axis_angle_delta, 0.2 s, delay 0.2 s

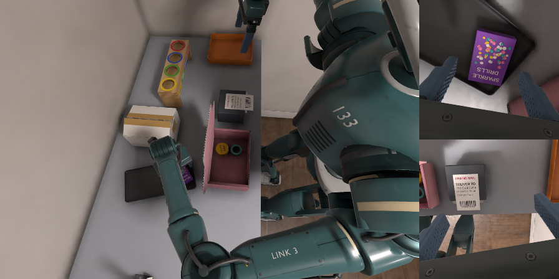R 304 -301 318, 17 3 -98, 17 -99 0, 110. L 492 86 66, 0 0 -100, -79 -62 0, 79. Base. Camera 328 267 756, 9 -41 -91, -99 -10 -5

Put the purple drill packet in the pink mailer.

right position: 0.0 0.0 0.0
left position: 0.0 0.0 -4.1; gripper: 4.5
base: 0.0 0.0 0.0
